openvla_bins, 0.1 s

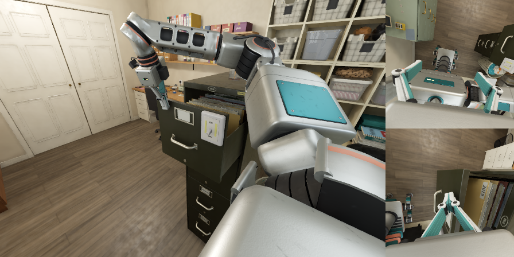R -113 -95 619, 15 66 73, 31 -74 60, 0. L -219 -94 83, 0 89 46, 62 -36 69, 144. Camera 470, 0 -89 -46

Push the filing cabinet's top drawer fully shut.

139 122 141 131 130 126 0 128 128 128 128 128 128 255
